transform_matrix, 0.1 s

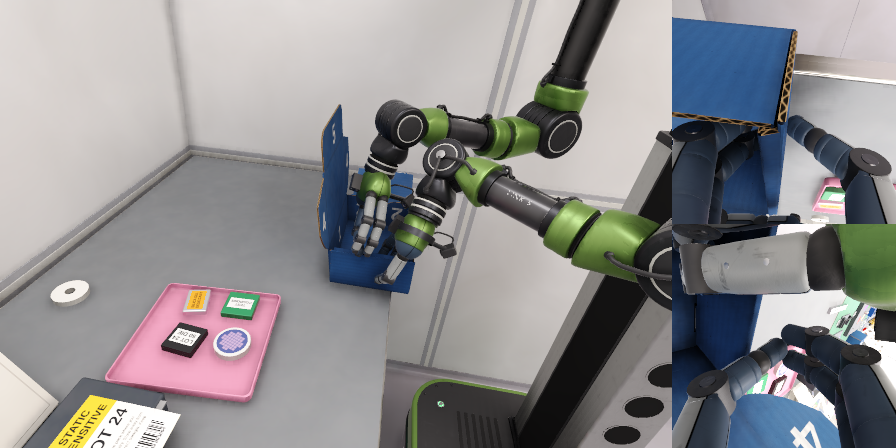R 442 80 102, 6 77 -63, -36 60 71, 0, tips 0 -6 146, 12 7 147, -12 5 147. L 399 68 38, 38 -9 -92, 4 100 -8, 6, tips 0 10 144, 12 -13 146, -12 -12 147. Base. Camera 412 665 512, 11 -84 -53, -98 -17 6
right matrix: -0.930 -0.364 0.058 0.442 -0.188 0.604 0.774 0.080 -0.317 0.709 -0.630 0.102; gripper: 0.000; thumb: 0.000 -0.006 0.146; index: 0.012 0.007 0.147; middle: -0.012 0.005 0.147
left matrix: -0.924 0.038 0.380 0.399 0.006 0.996 -0.085 0.068 -0.381 -0.077 -0.921 0.038; gripper: 0.006; thumb: 0.000 0.010 0.144; index: 0.012 -0.013 0.146; middle: -0.012 -0.012 0.147
base: 0.000 0.000 0.000

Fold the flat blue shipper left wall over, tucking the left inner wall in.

right matrix: -0.929 -0.365 0.059 0.442 -0.188 0.604 0.775 0.083 -0.318 0.709 -0.630 0.081; thumb: 0.000 0.002 0.142; index: 0.012 0.002 0.144; middle: -0.012 -0.001 0.144
left matrix: -0.924 0.037 0.381 0.399 0.005 0.996 -0.085 0.068 -0.382 -0.077 -0.921 0.037; gripper: 0.000; thumb: 0.000 0.005 0.142; index: 0.012 -0.012 0.145; middle: -0.012 -0.005 0.145
